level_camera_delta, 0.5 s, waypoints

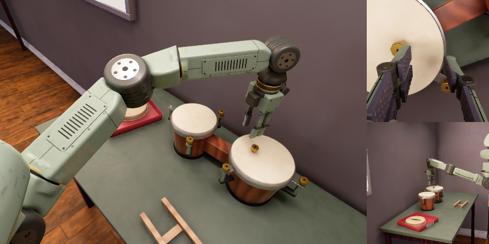R 248 461 496, 0 100 1, -41 0 91, 40. Base. Camera 697, 4 68 74, 100 -7 0

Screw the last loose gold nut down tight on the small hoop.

R517512458499513500500 B500500500
